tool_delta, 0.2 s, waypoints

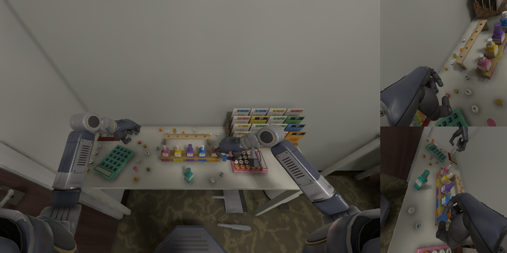R 158 567 316, 0 100 0, -91 1 41, 6, tips 18 31 107, 19 61 108, 7 43 65, -9 40 58, -21 40 52. L -278 541 410, 0 100 0, -49 0 -87, 14, tips 17 -26 106, 17 -68 108, 7 -43 74, -10 -40 65, -22 -39 59. Base. Head 0 48. Camera 694, 0 74 67, 100 0 0

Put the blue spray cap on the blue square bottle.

R471610492500499530494t501508496i501490495m500501498r499502498l500500499 L500500500500500500501t500500500i501500500m500500498r500500500l501500500 B500500500 E500500
